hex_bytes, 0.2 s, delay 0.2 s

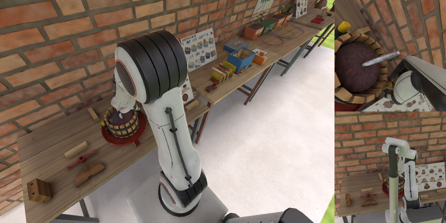R -203 682 605, 34 88 33, -61 -6 79, 13, tips 21 43 177, 22 91 178, 9 62 100, -14 58 89, -31 55 80. Base. Camera 862, 0 77 63, 100 0 0

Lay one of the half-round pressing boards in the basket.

7B7800711800800800E3B8008008008008008008037FC8208007FB80C80680280F800800800
